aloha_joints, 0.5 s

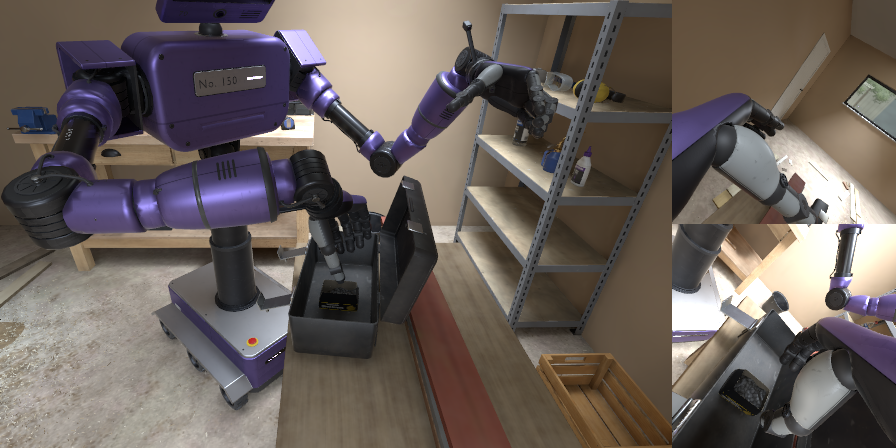R joints 80 34 -77 94 109 -69 -79, 704 -79 151, 22 17 -96, -60 80 0, 106, tips 26 16 217, 37 148 219, 7 147 219, -22 149 213, -48 152 191. L joints 53 15 4 100 58 -80 54, 903 242 533, 16 -93 -32, -99 -15 -6, 168, tips 26 18 216, 37 -182 218, 7 -183 219, -22 -184 213, -49 -181 180. Torso joints 403. Camera 1256 -712 733, -59 64 -49, 73 68 2
[0.916, 0.269, 0.067, 1.750, 1.011, -1.391, 0.939, 1.00, 0.026, 0.018, 0.216, 0.037, -0.182, 0.218, 0.007, -0.183, 0.219, -0.022, -0.184, 0.213, -0.049, -0.181, 0.180, 1.391, 0.596, -1.345, 1.641, 1.905, -1.212, -1.378, 0.63, 0.026, 0.016, 0.217, 0.037, 0.148, 0.219, 0.007, 0.147, 0.219, -0.022, 0.149, 0.213, -0.048, 0.152, 0.191, 0.403]

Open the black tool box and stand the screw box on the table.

[0.916, 0.269, 0.068, 1.751, 1.011, -1.391, 0.938, 1.00, 0.026, 0.018, 0.216, 0.037, -0.182, 0.218, 0.007, -0.183, 0.219, -0.022, -0.184, 0.213, -0.049, -0.181, 0.180, 1.318, 0.591, -1.370, 1.621, 1.848, -1.163, -1.427, 0.52, 0.027, 0.032, 0.217, 0.037, 0.140, 0.219, 0.007, 0.142, 0.219, -0.022, 0.142, 0.213, -0.048, 0.145, 0.191, 0.403]
